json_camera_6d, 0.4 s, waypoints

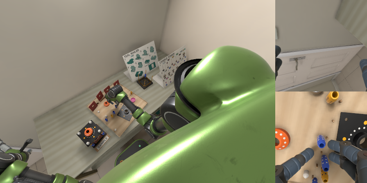R -204 108 896, 6 56 83, 96 19 -19, 23, tips 0 -21 145, 12 19 147, -12 19 147. L -642 292 525, -79 -7 61, 42 65 63, 126, tips 0 75 145, 12 -74 147, -12 -74 147. Base. Head -40 57. Camera 901, 0 -54 -84
{"right": {"position": [-0.204, 0.108, 0.896], "rotation": [0.262, -0.809, 0.526, 0.963, 0.187, -0.192], "gripper": 0.023, "thumb": [0.000, -0.021, 0.145], "index": [0.012, 0.019, 0.147], "middle": [-0.012, 0.019, 0.147]}, "left": {"position": [-0.642, 0.292, 0.525], "rotation": [0.437, -0.757, 0.485, 0.425, 0.649, 0.631], "gripper": 0.126, "thumb": [0.000, 0.075, 0.145], "index": [0.012, -0.074, 0.147], "middle": [-0.012, -0.074, 0.147]}, "base": [0.000, 0.000, 0.000], "head": [-0.690, 1.000]}

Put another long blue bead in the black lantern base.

{"right": {"position": [-0.203, 0.126, 0.924], "rotation": [0.262, -0.814, 0.519, 0.963, 0.189, -0.191], "gripper": 0.023, "thumb": [0.000, -0.020, 0.145], "index": [0.012, 0.019, 0.147], "middle": [-0.012, 0.020, 0.147]}, "left": {"position": [-0.642, 0.292, 0.525], "rotation": [0.437, -0.757, 0.486, 0.425, 0.650, 0.631], "gripper": 0.126, "thumb": [0.000, 0.075, 0.145], "index": [0.012, -0.074, 0.147], "middle": [-0.012, -0.074, 0.147]}, "base": [0.000, 0.000, 0.000], "head": [-0.687, 0.997]}
